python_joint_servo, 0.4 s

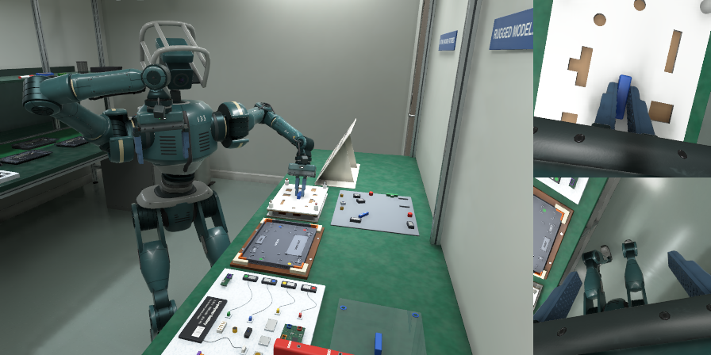R joints 130 37 -100 103 -56 97 -115, 392 -140 344, 0 0 -100, 0 -100 0, 110. L joints 88 138 -110 128 -81 59 -62, 172 453 54, 29 -28 -91, -70 -71 0, 14. Torso joints 365. Base. Camera 1384 -361 616, -83 45 -32, 47 88 0
right.servo_j([2.266, 0.652, -1.751, 1.794, -0.982, 1.697, -2.012])
right.gripper.move(0.110)
left.servo_j([1.542, 2.406, -1.929, 2.232, -1.410, 1.031, -1.079])
left.gripper.move(0.014)
torso.move(0.365)
base.move(0.000, 0.000, 0.000)

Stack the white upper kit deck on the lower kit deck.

right.servo_j([2.266, 0.651, -1.751, 1.794, -0.982, 1.697, -2.012])
left.servo_j([1.544, 2.399, -1.940, 2.225, -1.412, 1.023, -1.083])
left.gripper.move(0.026)
